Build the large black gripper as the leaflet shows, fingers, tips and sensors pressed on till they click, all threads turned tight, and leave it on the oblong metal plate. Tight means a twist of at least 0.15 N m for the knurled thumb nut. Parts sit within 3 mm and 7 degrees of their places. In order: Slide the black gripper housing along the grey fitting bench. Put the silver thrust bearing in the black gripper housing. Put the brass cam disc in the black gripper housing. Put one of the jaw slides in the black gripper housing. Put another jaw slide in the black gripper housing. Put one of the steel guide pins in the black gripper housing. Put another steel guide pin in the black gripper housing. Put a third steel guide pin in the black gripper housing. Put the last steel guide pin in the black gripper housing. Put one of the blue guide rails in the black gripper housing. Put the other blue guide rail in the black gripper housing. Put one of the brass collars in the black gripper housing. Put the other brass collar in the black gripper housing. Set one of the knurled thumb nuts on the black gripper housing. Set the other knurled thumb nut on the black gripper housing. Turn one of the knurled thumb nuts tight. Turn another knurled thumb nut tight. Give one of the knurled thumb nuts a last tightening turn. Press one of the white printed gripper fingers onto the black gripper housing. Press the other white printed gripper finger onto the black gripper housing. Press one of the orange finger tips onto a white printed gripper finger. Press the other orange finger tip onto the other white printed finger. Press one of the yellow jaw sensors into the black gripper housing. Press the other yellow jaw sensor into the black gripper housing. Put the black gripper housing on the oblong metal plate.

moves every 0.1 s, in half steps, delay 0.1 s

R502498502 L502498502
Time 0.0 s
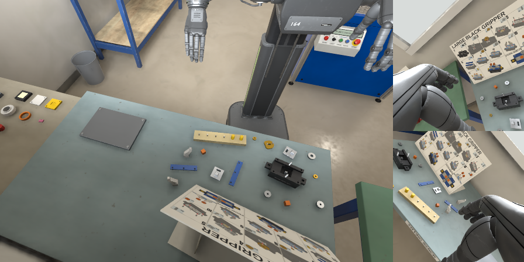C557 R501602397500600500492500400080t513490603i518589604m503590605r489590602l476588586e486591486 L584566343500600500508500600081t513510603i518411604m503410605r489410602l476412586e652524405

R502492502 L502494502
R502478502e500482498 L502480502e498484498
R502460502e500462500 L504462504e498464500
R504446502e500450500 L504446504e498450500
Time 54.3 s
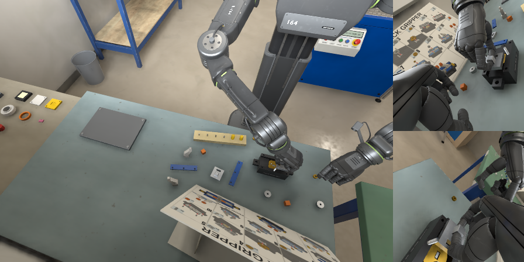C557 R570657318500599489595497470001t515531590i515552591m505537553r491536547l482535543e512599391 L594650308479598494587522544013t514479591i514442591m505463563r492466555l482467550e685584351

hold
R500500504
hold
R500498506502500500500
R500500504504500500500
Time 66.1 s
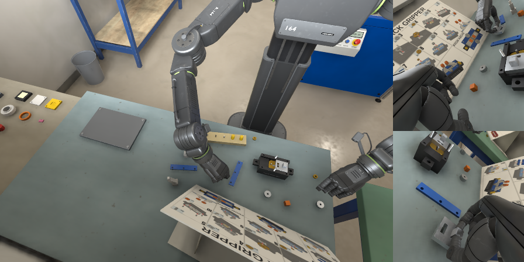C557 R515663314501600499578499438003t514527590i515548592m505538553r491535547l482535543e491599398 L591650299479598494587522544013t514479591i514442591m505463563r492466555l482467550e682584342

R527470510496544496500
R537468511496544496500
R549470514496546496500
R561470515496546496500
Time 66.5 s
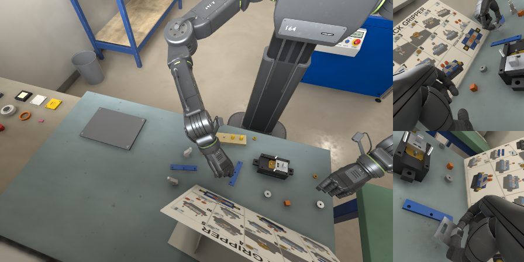C557 R520659315501600497559496419003t514527590i515547592m505538553r491535547l482535542e485594403 L591650299479598494587522544013t514479591i514442591m505463563r492466555l482467550e682584342

R574474518496544494500
R580478520496544494500
R584482519496544496500
R586486519496546496500
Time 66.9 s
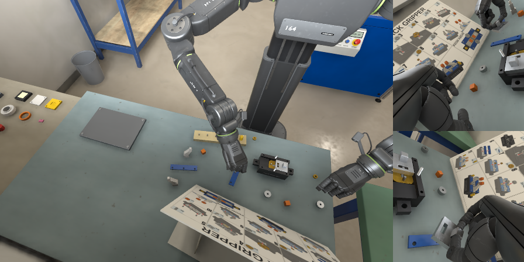C557 R533655318502600494537494407003t514527590i515547592m505538553r491535547l482535542e484594404 L591650299479598494587522544013t514479591i514442591m505463563r492466555l482467550e682584342

R584488517494546498500
R580494518494548498500
R572496516494548498500
R561500513494546500500
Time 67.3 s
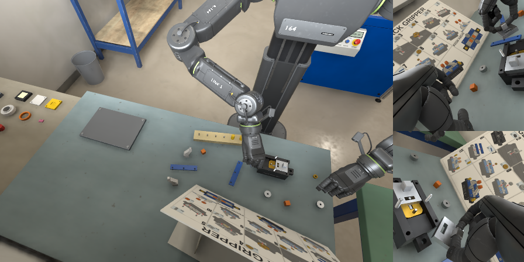C557 R546654321501600491510491401003t514527590i515547592m505538553r491535547l482535542e490602401 L591650299479598494587522544013t514479591i514442591m505463563r492466555l482467550e682584342

R549502512494546500500e548540470
R541504511494546500500e548536470
R531506510494546500500e548534472
R525508508494542502500e546532476
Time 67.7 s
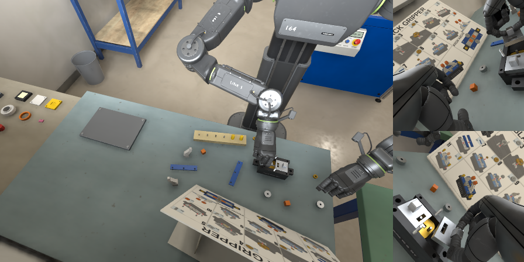C557 R554655323498599488483488402002t514527590i515547592m505538553r491535547l482535542e497608397 L591650298479598494587522544013t514479591i514442591m505463563r492466555l482467550e682584342

R514506505496530502500
hold
hold
hold
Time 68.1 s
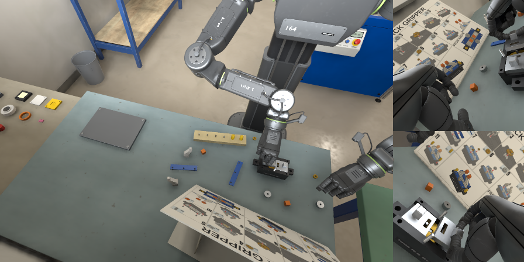C557 R556656323496599487471486405003t514527590i515547592m505538553r491535547l482535542e501611395 L591650298479598494587522544013t514479591i514442591m505463563r492466555l482467550e682584342

hold
hold
hold
R498500502
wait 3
R500500502496506498500e502496496
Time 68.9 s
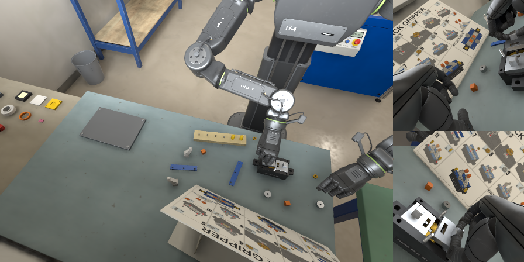C557 R555656323496599487471486405003t514527590i515547592m505538553r491535547l482535542e501611395 L591650298479598494587522544013t514479591i514442591m505463563r492466555l482467550e682584342

R500500502494510496500e499490492
R500502502
R500506502498506496500
R500508502
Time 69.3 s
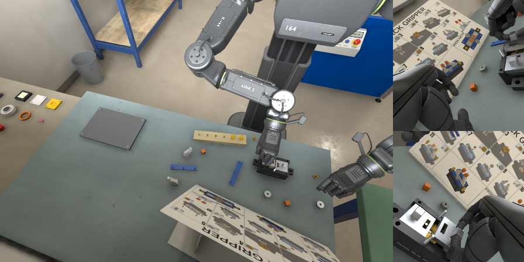C557 R555657323497599484466484407003t514527590i515547592m505538553r491535547l482535542e501610394 L591650298479598494587522544013t514479591i514442591m505463563r492466555l482467550e682584342

R500506502
hold
R500500504
hold
hold
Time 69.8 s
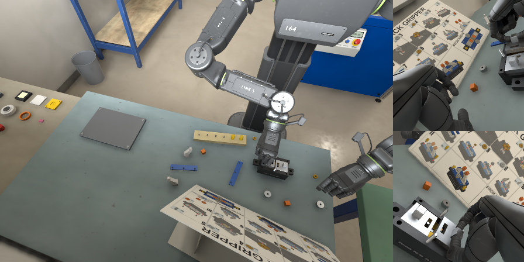C557 R556658323497599484466485407003t514527590i515547592m505538553r491535547l482535542e502611394 L591650298479598494587522544013t514479591i514442591m505463563r492466555l482467550e682584342

R500500504504500500500
R500500502506500498500
R500500502510500497500
R500502502510500495500
R498502502512500497500e499486490
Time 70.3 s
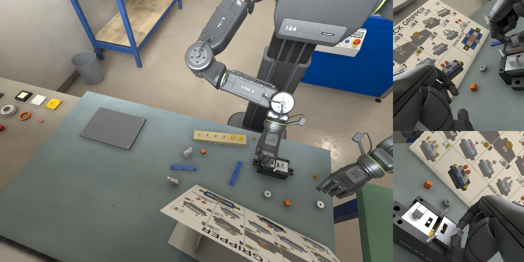C557 R556658323498599488465488407003t514527590i515548592m505538553r491535547l482535542e502610394 L591650298479598494587522544013t514479591i514442591m505463563r492466555l482467550e682584342

R498502500512500497500
R498502500510500497500e499478486
hold
R500502502504500498500e497480488
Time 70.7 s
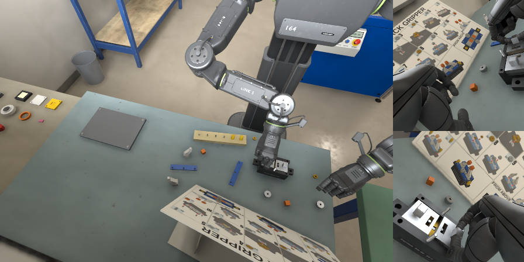C557 R556659323500600495465495406003t514527590i515548592m505538553r491535547l482535542e502607392 L591650298479598494587522544013t514479591i514442591m505463563r492466555l482467550e682584342

R500504502e497482488
R500506502500500500500e497482488
R498506502498500500500e499486492
R498502502496500500500
